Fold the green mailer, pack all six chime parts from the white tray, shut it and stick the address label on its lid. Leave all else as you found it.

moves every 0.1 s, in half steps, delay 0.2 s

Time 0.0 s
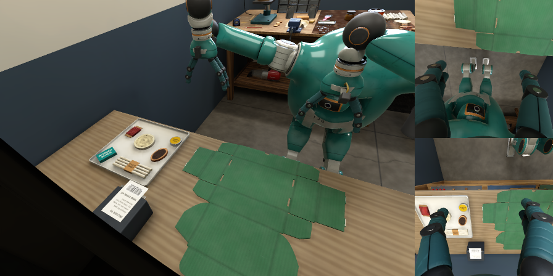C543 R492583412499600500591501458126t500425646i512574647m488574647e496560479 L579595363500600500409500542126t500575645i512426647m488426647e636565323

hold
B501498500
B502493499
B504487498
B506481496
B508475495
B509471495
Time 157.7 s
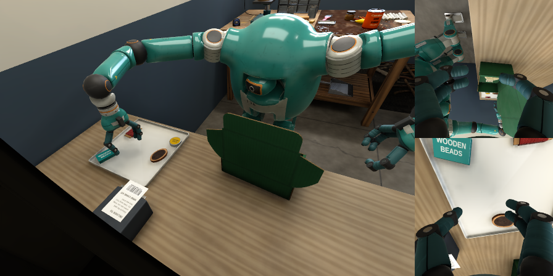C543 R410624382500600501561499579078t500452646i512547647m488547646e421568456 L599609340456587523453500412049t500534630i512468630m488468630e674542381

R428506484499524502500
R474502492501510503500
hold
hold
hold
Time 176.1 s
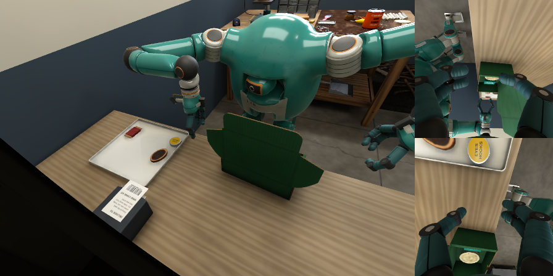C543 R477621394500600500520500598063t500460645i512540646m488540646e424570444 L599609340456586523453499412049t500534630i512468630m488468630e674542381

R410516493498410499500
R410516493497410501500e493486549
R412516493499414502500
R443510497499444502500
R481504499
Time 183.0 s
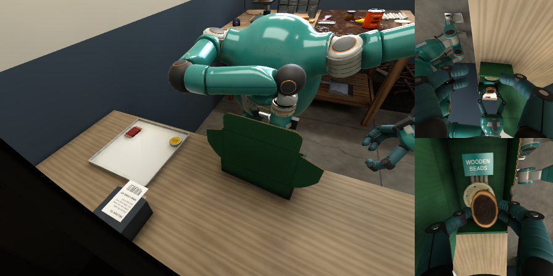C543 R542618358499600500552500585043t500470645i512530646m488532646e476567390 L599609340456587523453500412049t500534630i512468630m488468630e674542381

R499514497
R496542495
R496562492
R496560492
R498548496
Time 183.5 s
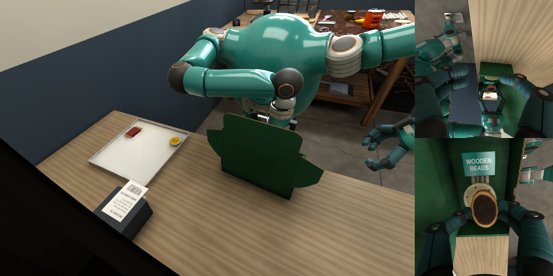C543 R542622357499600500553501585043t500470645i512530646m488532646e476569391 L599609340456586523453500412049t500534630i512468630m488468630e674542381

R498540499
R500530500
hold
hold
Rt500510498i500492499m500492499
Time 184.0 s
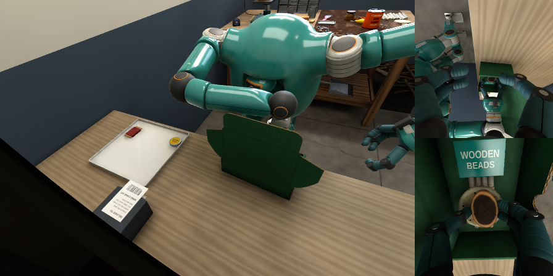C543 R541635356499600500552500585043t500470645i512530646m488532646e476577391 L599609340456587523453500412049t500534630i512468630m488468630e674542381

Rt500504500i500497500m500497500
Rt500499500i500501500m500501500
Rt500498500i500502500m500502500
Rt500497500i500503500m500503500
Rt500496500i500504500m500504500
Rt500491500i500509500m500509500
Rt500490500i500510500m500510500
Rt500490499i500509500m500509500
Rt500493500i500507501m500507501
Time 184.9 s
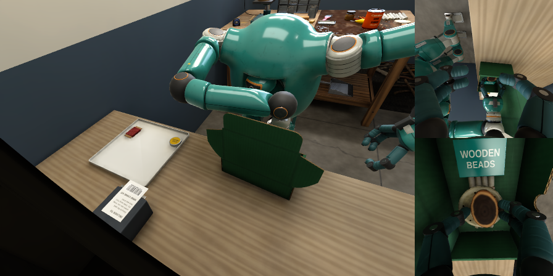C543 R541635356499600500552501585052t500465645i512534646m488536646e475577391 L599609340456586523453500412049t500534630i512468630m488468630e674542381

Rt500497500i500500501m500498500
Ri500497500m500496500
R500494500t500501500m500495500
R501466503t500502500
R500434510t500503500
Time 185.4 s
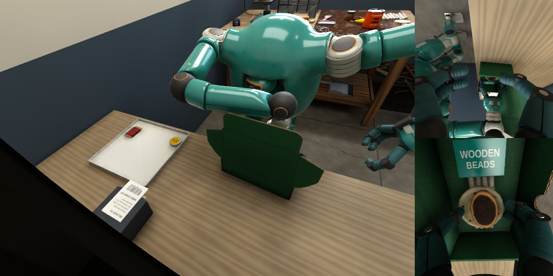C543 R541635356499600500552501585069t500456645i512542647m488542646e475577391 L599609340456586523453500412049t500534630i512468630m488468630e674542381

R482432522t500503500
R459450535
R427472552
R408490563
R433498544
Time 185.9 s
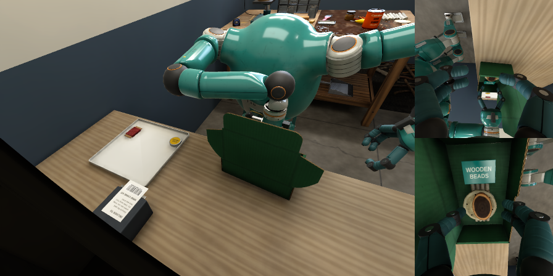C543 R535621363499600499552501585064t500459645i512540646m488540647e465569395 L599609340456586523453500412049t500534630i512468630m488468630e674542381

R477500516
R500500500
hold
hold
hold
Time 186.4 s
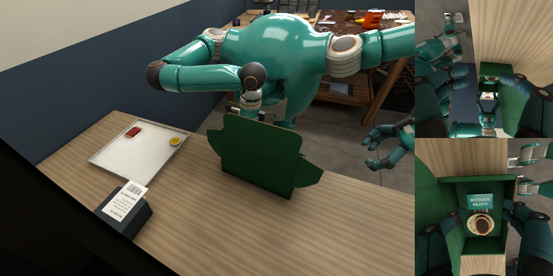C543 R524620370499600499552501585063t500459645i512540646m488540647e456570400 L599609340456586523453500412049t500534630i512468630m488468630e674542381

R454500531t500492500i500508500m500508500
R406498562t500488500i500512500m500512500
R385498574
R388498573m500507500
R392498571
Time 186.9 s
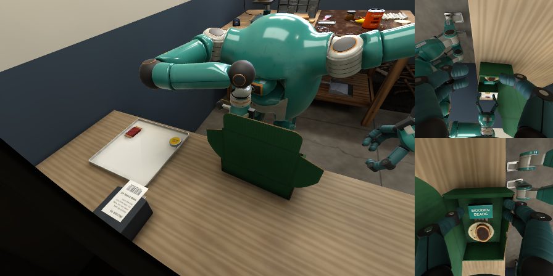C543 R514620377499600499553501585074t500453645i512545647m488545647e447570408 L599609340455586524453500412049t500534630i512468630m488468630e674542381

R392498568
R389502555503500499500e439476633
R388508539e459472625
R388512532
R387512529500500500500
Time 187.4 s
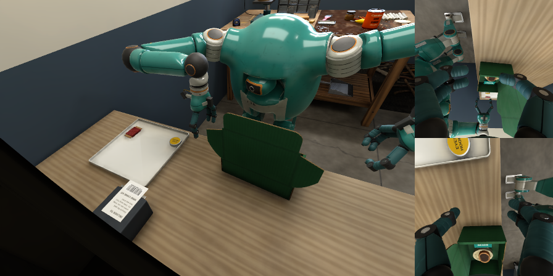C543 R483620395500600499553501585087t500447645i512551646m488552647e425566441 L599609340455586523453499412049t500534630i512468630m488468630e674543381

R389512530
R387510529
R387510529
R387510529
R387510529497500501500
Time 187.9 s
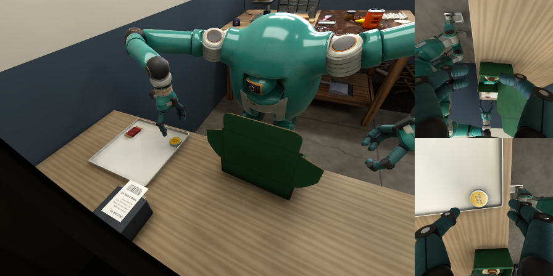C543 R452623404500600500552500585087t500447645i512551646m488552647e421559472 L599609340456586523453500412049t500534630i512468630m488468630e674542381

R386512531
R386512531
R396510528
R435506516
R478502507
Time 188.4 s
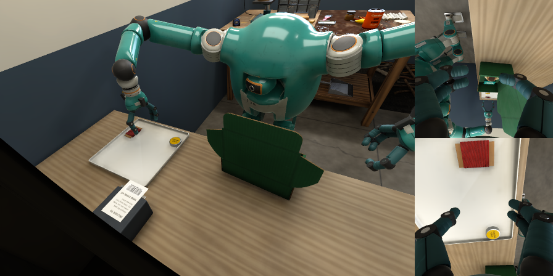C543 R420626413500600500552500585087t500447645i512551646m488552647e424553486 L599609340456586523453499412049t500534630i512468630m488468630e674542381

hold
hold
R476520513t500499500i500502500m500501500
R452538527
R451544532
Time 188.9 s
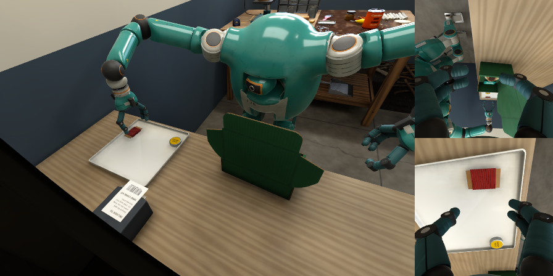C543 R411627416500600500552501585087t500447645i512551646m488552647e425552488 L599609340456586523453500412049t500534630i512468630m488468630e674542381

R463542525t500499500
R478544514
R493542503
R500528500
hold
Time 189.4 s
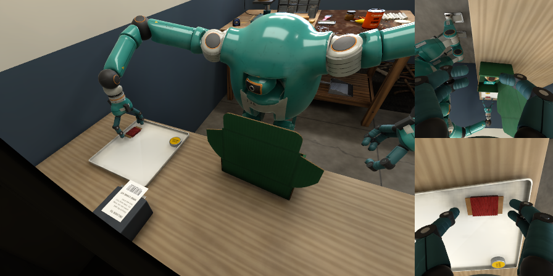C543 R401638422500600500552500585089t500446645i512553646m488552647e425554488 L599609340456586523453500412049t500534630i512468630m488468630e674542381

hold
hold
Rt500506500i500494500m500495500
hold
Rm500494500
Ri500494500m500494500
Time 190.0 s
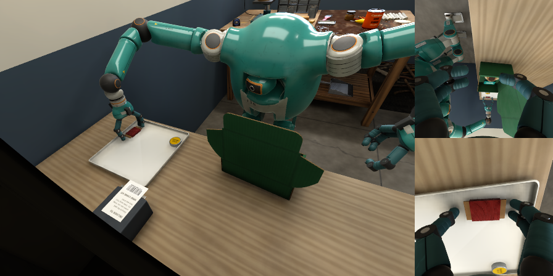C543 R401641422500600501552500585089t500447645i512553646m488553646e424555487 L599609340456586523453500412049t500534630i512468630m488468630e674542381

Ri500493501m500494501
Rt500497501m500494501
Ri500494501m500494501
Rt500497500
Ri500495500m500495500
Ri500495500m500495500
Ri500494500m500495500
Rm500495500
Rm500494500
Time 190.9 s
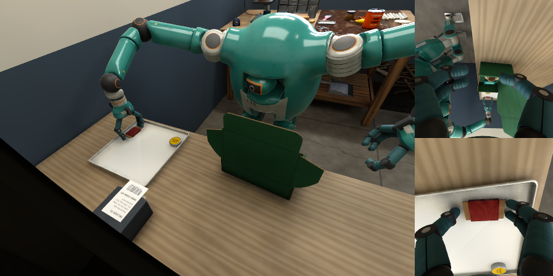C543 R401640422500600501552499585081t500448645i512546646m488546646e424555487 L599609340456586523453499412049t500534630i512468630m488468630e674542381

Ri500494500
Rm500494500
Ri500494501
Ri500494501m500494501
hold
Rm500495500
Rm500495500
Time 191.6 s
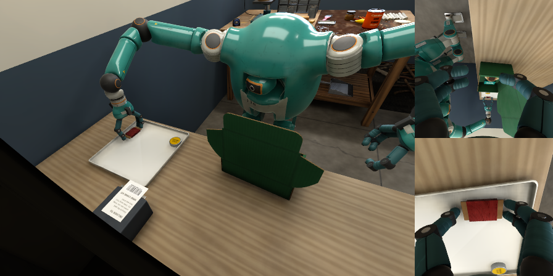C543 R401640422500600501552499585078t500447645i512543646m488542646e424555487 L599609340456586523453499412049t500534630i512468630m488468630e674542381

Ri500495500
Rm500495500
Ri500499500m500495500
hold
hold
hold
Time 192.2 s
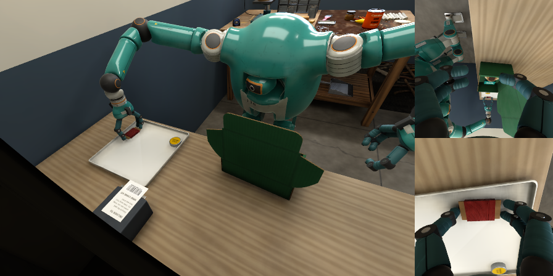C543 R401640422500600501552499585075t500447645i512542646m488538646e424555487 L599609340456586523453499412049t500534630i512468630m488468630e674542381

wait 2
Rt500509500i500496500m500497500
Rt500514500i500492500m500493500
Rt500518499i500488499m500489499
Rt500512500i500491500
Rt500507500i500495500m500490499
Rt500505500i500497500m500491499
hold
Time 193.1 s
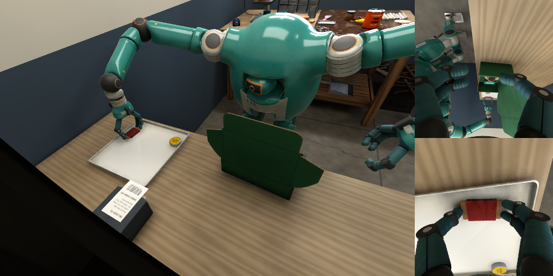C543 R401640422500600500552500585069t500453645i512539646m488538646e424555487 L599609340456586523453499412049t500534630i512468630m488468630e674542381

hold
hold
R500506500
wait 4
R500490500
R501462498
R511444495t500506500i500496500
R531444490t500507500i500494500m500496500
R561456482t500503500i500497500m500499501
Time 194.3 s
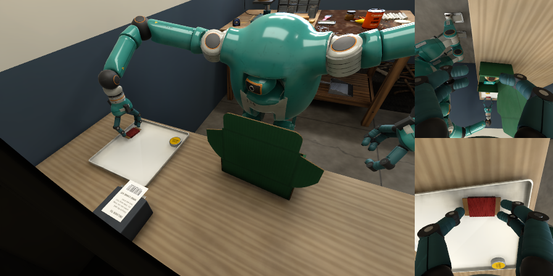C543 R401635422499600500552500585060t500457645i512537646m488531645e425553488 L599609340456587523453500412049t500534630i512468630m488468630e674542381

R569474477t500505500i500496500m500497501
R541492487t500505500i500496500m500497501
Rm500496500
Rt500505500i500496500m500495500
R500500500500500500500t500505500i500496500m500495500
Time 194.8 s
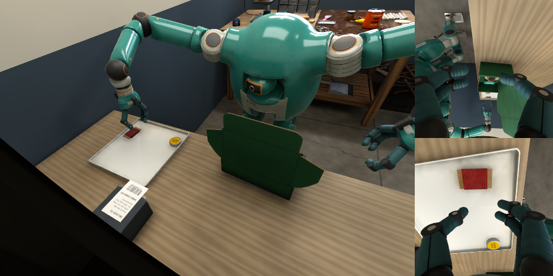C543 R414627418499600500552501585048t500464645i512531646m488527646e426551490 L599609340456586523453500412049t500534630i512468630m488468630e674542381

Rt500505500i500496500
Rt500505500i500496500m500496500
Rt500505500i500496500m500496500
Rt500505500i500496500m500496500
Rt500505500i500496500m500496500
